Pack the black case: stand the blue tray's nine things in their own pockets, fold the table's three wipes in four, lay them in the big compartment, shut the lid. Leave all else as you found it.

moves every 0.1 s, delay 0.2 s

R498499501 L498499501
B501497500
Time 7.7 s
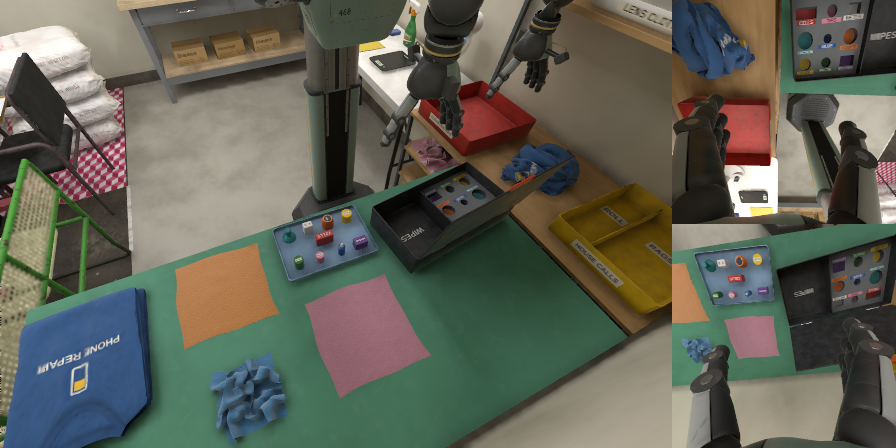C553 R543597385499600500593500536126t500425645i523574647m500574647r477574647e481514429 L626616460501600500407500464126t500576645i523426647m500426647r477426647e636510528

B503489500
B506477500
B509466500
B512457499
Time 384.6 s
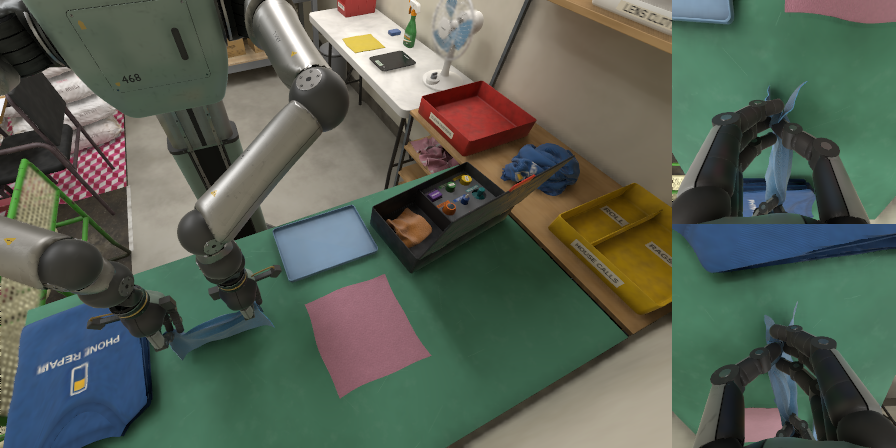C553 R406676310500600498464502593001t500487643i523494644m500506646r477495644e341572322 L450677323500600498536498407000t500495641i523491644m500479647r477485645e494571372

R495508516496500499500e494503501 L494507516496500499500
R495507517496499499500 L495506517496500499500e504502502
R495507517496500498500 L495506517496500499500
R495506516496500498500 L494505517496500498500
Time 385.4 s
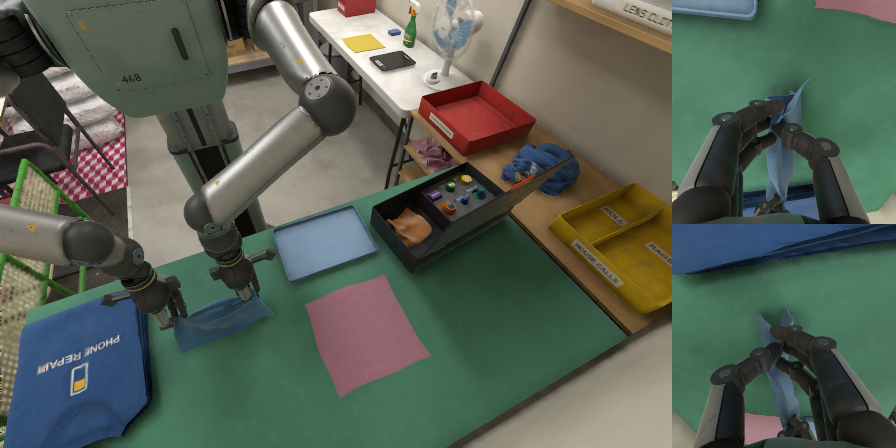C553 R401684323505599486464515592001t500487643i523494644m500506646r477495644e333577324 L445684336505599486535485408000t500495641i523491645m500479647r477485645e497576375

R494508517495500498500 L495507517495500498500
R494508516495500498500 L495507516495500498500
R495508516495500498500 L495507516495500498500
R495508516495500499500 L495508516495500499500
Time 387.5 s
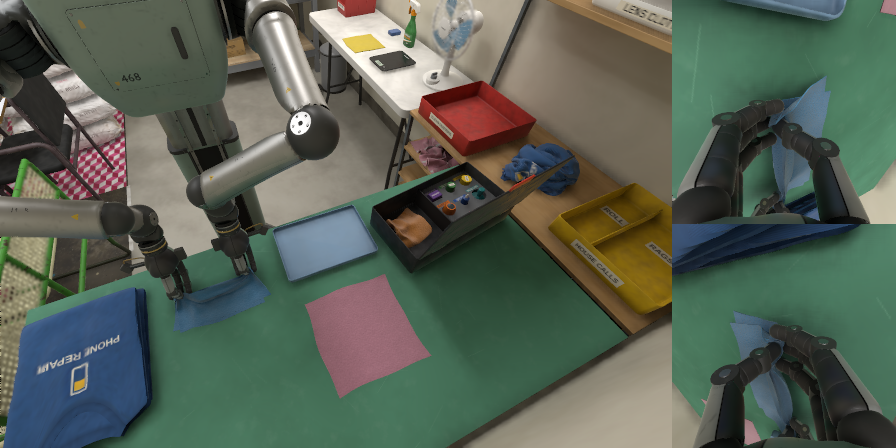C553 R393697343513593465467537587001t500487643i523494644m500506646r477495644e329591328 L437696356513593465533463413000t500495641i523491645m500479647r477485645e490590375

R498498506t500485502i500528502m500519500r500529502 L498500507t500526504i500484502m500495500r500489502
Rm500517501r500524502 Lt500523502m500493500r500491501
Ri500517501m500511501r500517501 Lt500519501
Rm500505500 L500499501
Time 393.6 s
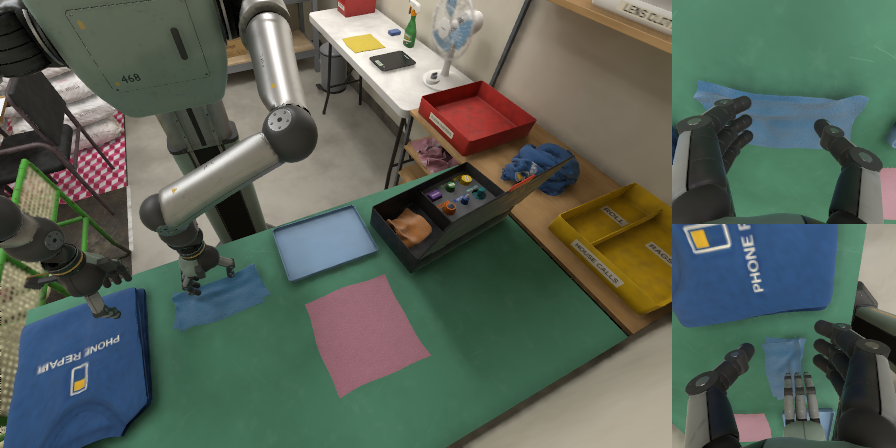C553 R374666326500600499464501593069t500456645i523542647m500543647r477543647e307566332 L417693349499600499593501536072t500545645i523455647m500455647r477455647e479590371

L499507502e498504501
Le501502501
L501499502
hold
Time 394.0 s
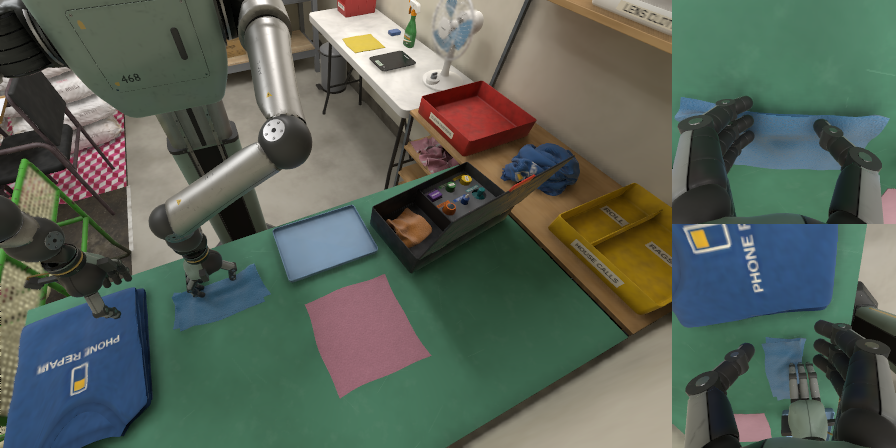C553 R373666326500600499464501593069t500456645i523542647m500543647r477543647e307566332 L416699350499600499593501536071t500545645i523457647m500456647r477456647e478592371

hold
hold
L501500501
L501501501
hold
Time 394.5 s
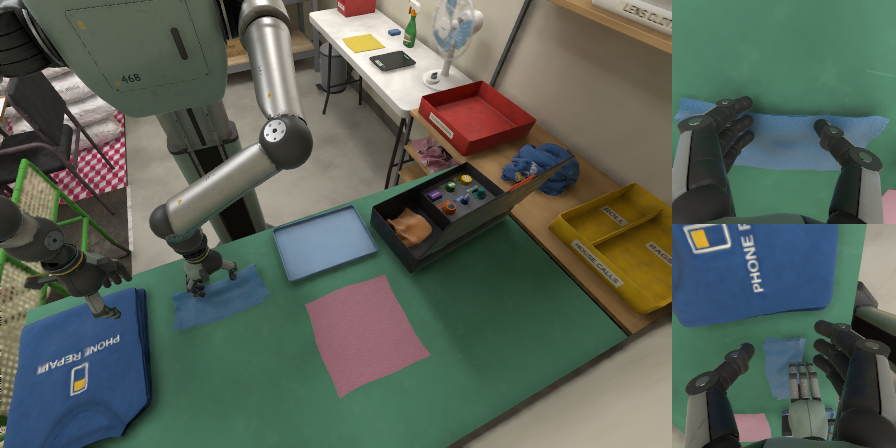C553 R374666326500600499464501593069t500456645i523542647m500543647r477543647e307566332 L416699350499600499593501536071t500545645i523457647m500456647r477456647e478592372

L500501501
hold
L500501501
L500501501
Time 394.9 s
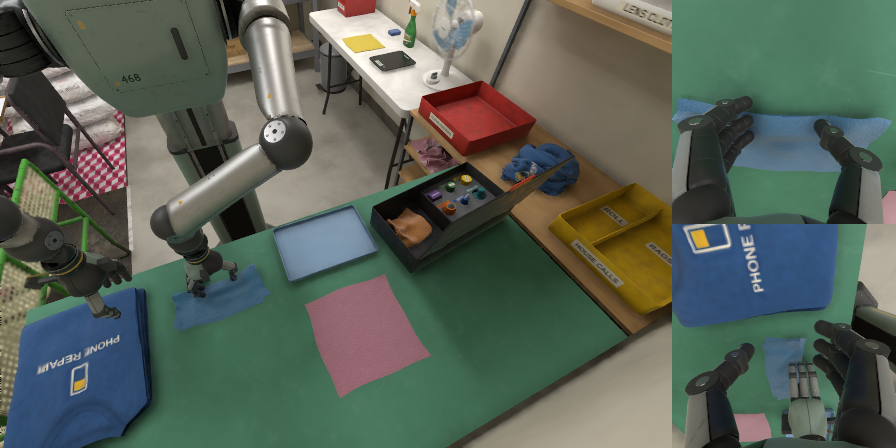C553 R374666326500600499464501593069t500456645i523542647m500543647r477543647e307566332 L416700350499600499593501536071t500545645i523457647m500456647r477456647e478593372

hold
L501501501
hold
hold
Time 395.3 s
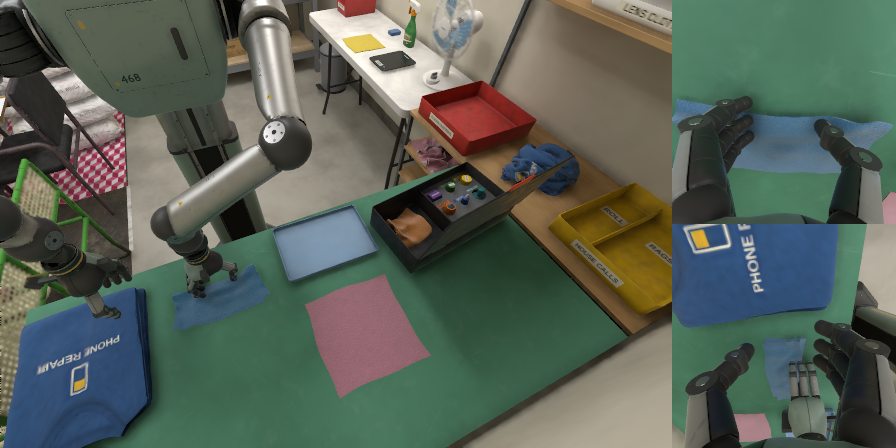C553 R374666326500600499464501593069t500456645i523542647m500543647r477543647e307566332 L416700350499600499593501536071t500545645i523457647m500456647r477456647e477593372

L500501501
hold
Lt500501499
hold
Lt500497500i500503500m500504500r500503500
Lt500493500i500507500m500507500r500507500
Lt500490500i500510500m500510500r500510500
Lt500488500i500512500m500512500r500512500
Lt500488500i500512500m500512500r500512500
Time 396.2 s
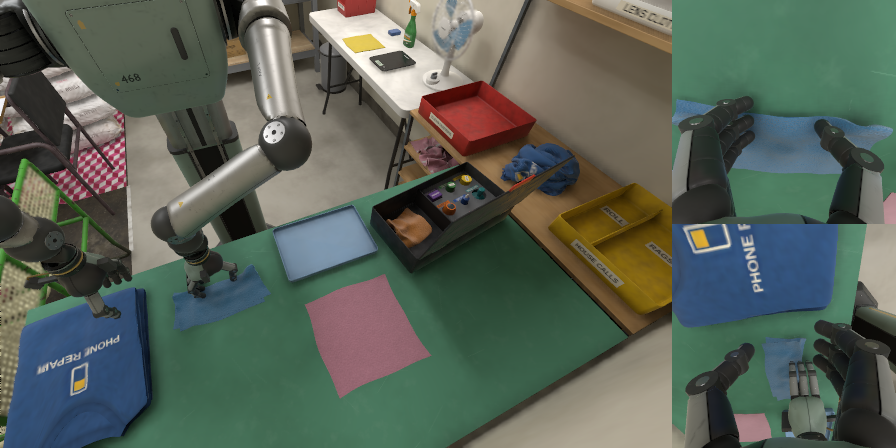C553 R374666326500600499464501593069t500456645i523542647m500543647r477543647e307566332 L416701350499600499593501536069t500545645i523459647m500458646r477458647e477593372

Lt500488500i500512500m500512500r500512500
Lt500488500i500505500m500512500r500505500
Lt500495500i500505500m500505500r500506500
Lt500495500m500505500
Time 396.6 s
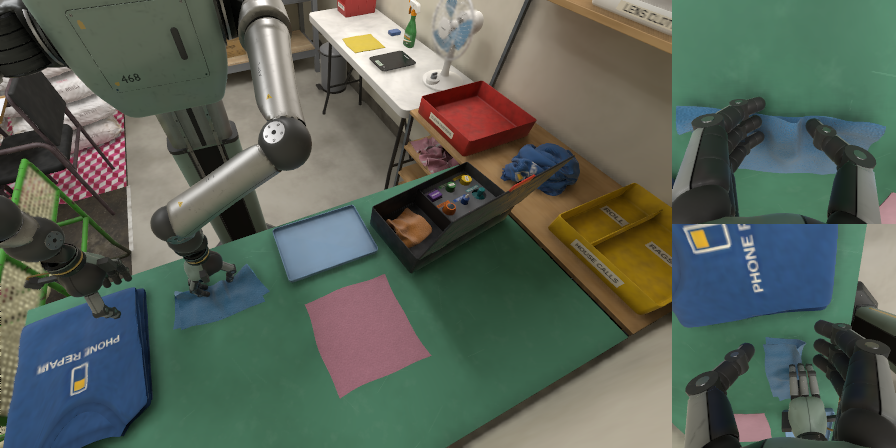C553 R373666326500600499464501593069t500456645i523542647m500543647r477543647e307566332 L416701350499600498593502536046t500532645i523474647m500469647r477472647e477593372

L502501501t500496500m500506500
hold
L502500501t500499500m500502500
Lt500495499i500504499m500504499r500504499
